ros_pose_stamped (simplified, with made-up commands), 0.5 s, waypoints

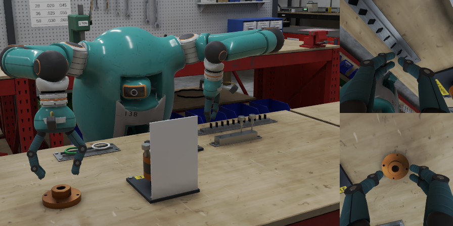R 650 -428 937, 14 -5 -99, -26 -96 1, 58, tips 0 -38 145, 12 37 146, -12 37 146. L 361 154 915, -27 8 -96, 66 -71 -25, 5, tips 0 12 145, 12 -11 147, -12 -11 147. Base. Camera 1627 -632 1320, -86 43 -26, 45 89 -2
right_pose: {position: {x: 0.6500, y: -0.4283, z: 0.9369}, orientation: {x: 0.989, y: -0.132, z: 0.072, w: 0.015}}
right_gripper: {position: 0.0576}
right_thumb: {thumb_x: 0.0000, thumb_y: -0.0379, thumb_z: 0.1455}
right_index: {index_x: 0.0115, index_y: 0.0367, index_z: 0.1463}
right_middle: {middle_x: -0.0115, middle_y: 0.0370, middle_z: 0.1463}
left_pose: {position: {x: 0.3607, y: 0.1544, z: 0.9153}, orientation: {x: -0.917, y: -0.373, z: 0.112, w: 0.089}}
left_gripper: {position: 0.0053}
left_thumb: {thumb_x: 0.0000, thumb_y: 0.0118, thumb_z: 0.1454}
left_index: {index_x: 0.0115, index_y: -0.0105, index_z: 0.1468}
left_middle: {middle_x: -0.0115, middle_y: -0.0105, middle_z: 0.1467}
base: {forward: 0.0000, left: 0.0000, turn_left: 0.000}

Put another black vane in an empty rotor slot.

right_pose: {position: {x: 0.6501, y: -0.4283, z: 0.9368}, orientation: {x: 0.989, y: -0.132, z: 0.072, w: 0.015}}
right_gripper: {position: 0.0578}
right_thumb: {thumb_x: 0.0000, thumb_y: -0.0381, thumb_z: 0.1455}
right_index: {index_x: 0.0115, index_y: 0.0361, index_z: 0.1466}
right_middle: {middle_x: -0.0115, middle_y: 0.0374, middle_z: 0.1463}
left_pose: {position: {x: 0.3607, y: 0.1537, z: 0.8928}, orientation: {x: -0.916, y: -0.375, z: 0.113, w: 0.088}}
left_gripper: {position: 0.0043}
left_thumb: {thumb_x: 0.0000, thumb_y: 0.0119, thumb_z: 0.1453}
left_index: {index_x: 0.0115, index_y: -0.0104, index_z: 0.1469}
left_middle: {middle_x: -0.0115, middle_y: -0.0109, middle_z: 0.1468}
